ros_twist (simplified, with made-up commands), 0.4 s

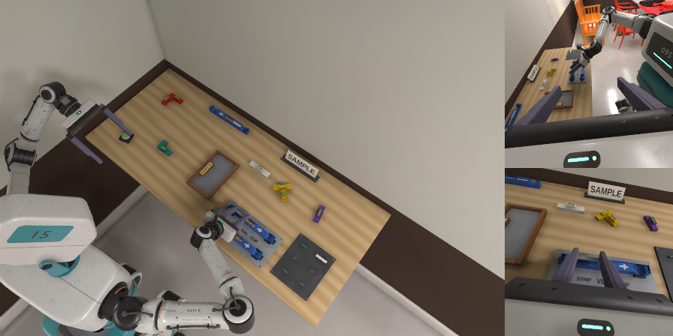R 545 -307 62, 75 -14 -64, -18 -98 0, 47. L 452 126 363, -10 -86 -51, -99 10 2, 128. Base. Camera 95 -633 1439, 41 24 -88, 48 -87 -2

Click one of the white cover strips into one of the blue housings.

right_twist: {linear: {x: -0.002, y: 0.001, z: -0.029}, angular: {x: 0.00, y: 0.00, z: 0.00}}
right_gripper: {position: 0.043}
left_twist: {linear: {x: 0.000, y: 0.000, z: 0.000}, angular: {x: 0.00, y: 0.00, z: 0.00}}
left_gripper: {position: 0.128}
cmd_vel: {linear: {x: 0.000, y: 0.000}, angular: {z: 0.000}}
